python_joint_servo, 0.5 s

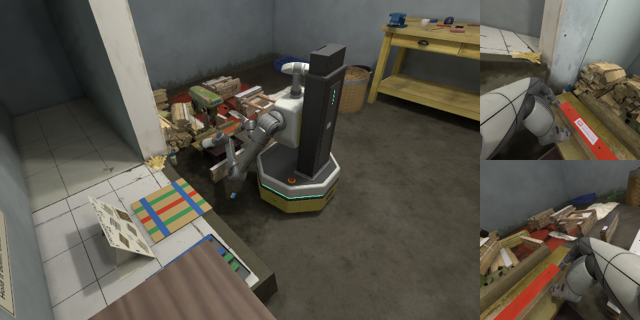R joints 22 12 -50 99 -33 -91 142, 636 -89 25, 73 25 -64, 31 -95 -3, 18, tips 15 28 134, 16 77 136, 6 47 80, -11 43 72. L joints 16 26 -33 102 -18 -67 126, 689 230 22, 66 -39 -64, -48 -88 3, 29, tips 14 -21 134, 16 -84 135, 7 -47 80, -11 -44 71. Torso joints 136. Base. Camera -685 1290 1159, 55 -57 -61, -75 -66 -5
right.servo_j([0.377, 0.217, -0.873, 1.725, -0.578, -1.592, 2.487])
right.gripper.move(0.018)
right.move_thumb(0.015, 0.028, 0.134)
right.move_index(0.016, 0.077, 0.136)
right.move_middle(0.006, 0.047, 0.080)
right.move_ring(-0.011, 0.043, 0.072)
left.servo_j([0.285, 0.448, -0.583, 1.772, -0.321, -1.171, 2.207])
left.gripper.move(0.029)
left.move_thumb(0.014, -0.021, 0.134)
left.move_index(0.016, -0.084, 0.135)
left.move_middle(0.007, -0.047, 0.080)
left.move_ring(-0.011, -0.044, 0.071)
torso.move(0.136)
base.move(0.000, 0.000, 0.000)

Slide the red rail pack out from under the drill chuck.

right.servo_j([0.348, 0.238, -0.860, 1.803, -0.582, -1.617, 2.448])
right.gripper.move(0.012)
right.move_thumb(0.015, 0.027, 0.134)
right.move_index(0.017, 0.066, 0.134)
right.move_middle(0.006, 0.047, 0.081)
right.move_ring(-0.011, 0.044, 0.072)
left.servo_j([0.261, 0.481, -0.555, 1.834, -0.286, -1.183, 2.177])
left.gripper.move(0.023)
left.move_thumb(0.013, -0.021, 0.135)
left.move_index(0.017, -0.073, 0.134)
left.move_ring(-0.010, -0.044, 0.071)
